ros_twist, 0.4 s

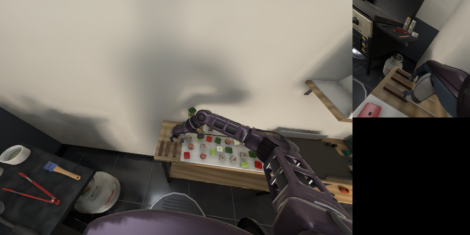R 409 47 81, -25 11 -96, 0 99 11, 17, tips 13 18 104, 13 59 105, 5 37 62, -9 34 55, -18 33 50. Base. Head 8 52. Camera 126 9 647, 61 9 -79, 14 -99 0

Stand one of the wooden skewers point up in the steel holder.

twist: {linear: {x: 0.025, y: 0.001, z: -0.039}, angular: {x: -0.01, y: -0.03, z: 0.00}}
gripper: {position: 0.008}
thumb: {thumb_x: 0.000, thumb_y: 0.010, thumb_z: -0.002}
index: {index_x: -0.001, index_y: -0.008, index_z: -0.002}
middle: {middle_x: 0.001, middle_y: 0.000, middle_z: 0.001}
ring: {ring_x: 0.000, ring_y: 0.001, ring_z: 0.000}
little: {little_x: 0.001, little_y: 0.000, little_z: 0.001}
cmd_vel: {linear: {x: 0.000, y: 0.000}, angular: {z: 0.000}}
head: {pan: 0.00, tilt: 0.00}
